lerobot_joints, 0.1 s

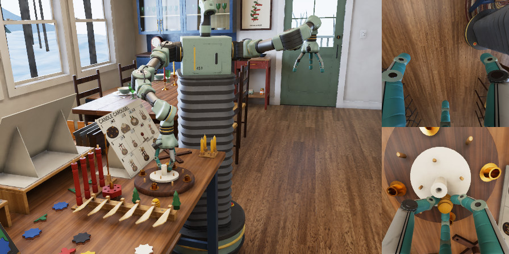R joints 73 27 -97 56 -119 79 -16, 621 -225 61, 6 -3 -100, -90 -43 -4, 25, tips 0 -21 146, 18 10 147, -18 10 146. L joints 102 20 66 119 -63 -126 -9, 171 587 386, 2 0 -100, 0 -100 0, 142, tips 0 82 147, 71 -41 147, -71 -41 147. Torso joints 486. Base. Camera 2014 -241 672, -95 8 -30, 10 99 -3
{"right_j1.pos": 73.2, "right_j2.pos": 26.5, "right_j3.pos": -96.8, "right_j4.pos": 55.7, "right_j5.pos": -119.4, "right_j6.pos": 79.2, "right_j7.pos": -16.2, "right_grip.pos": 18, "right_thumb_x.pos": 0.0, "right_thumb_y.pos": -20.9, "right_thumb_z.pos": 146.2, "right_index_x.pos": 17.9, "right_index_y.pos": 9.9, "right_index_z.pos": 146.8, "right_middle_x.pos": -17.8, "right_middle_y.pos": 10.4, "right_middle_z.pos": 146.3, "left_j1.pos": 102.1, "left_j2.pos": 20.3, "left_j3.pos": 66.4, "left_j4.pos": 119.4, "left_j5.pos": -63.2, "left_j6.pos": -125.9, "left_j7.pos": -9.3, "left_grip.pos": 100, "left_thumb_x.pos": 0.0, "left_thumb_y.pos": 82.0, "left_thumb_z.pos": 146.6, "left_index_x.pos": 71.1, "left_index_y.pos": -41.1, "left_index_z.pos": 146.5, "left_middle_x.pos": -71.1, "left_middle_y.pos": -41.0, "left_middle_z.pos": 146.5, "t1.pos": 485.6, "forward.pos": 0.0, "left.pos": 0.0, "turn_left.pos": 0.0}

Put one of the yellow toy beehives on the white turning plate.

{"right_j1.pos": 73.1, "right_j2.pos": 26.5, "right_j3.pos": -96.8, "right_j4.pos": 55.5, "right_j5.pos": -119.4, "right_j6.pos": 79.2, "right_j7.pos": -16.3, "right_grip.pos": 17, "right_thumb_x.pos": 0.0, "right_thumb_y.pos": -21.9, "right_thumb_z.pos": 146.2, "right_index_x.pos": 18.9, "right_index_y.pos": 9.9, "right_index_z.pos": 146.8, "right_middle_x.pos": -18.8, "right_middle_y.pos": 10.4, "right_middle_z.pos": 146.3, "left_j1.pos": 102.1, "left_j2.pos": 20.2, "left_j3.pos": 66.4, "left_j4.pos": 119.4, "left_j5.pos": -63.2, "left_j6.pos": -125.9, "left_j7.pos": -9.3, "left_grip.pos": 100, "left_thumb_x.pos": 0.0, "left_thumb_y.pos": 82.0, "left_thumb_z.pos": 146.6, "left_index_x.pos": 71.1, "left_index_y.pos": -41.1, "left_index_z.pos": 146.5, "left_middle_x.pos": -71.1, "left_middle_y.pos": -41.0, "left_middle_z.pos": 146.5, "t1.pos": 485.6, "forward.pos": 0.0, "left.pos": -0.2, "turn_left.pos": 0.0}
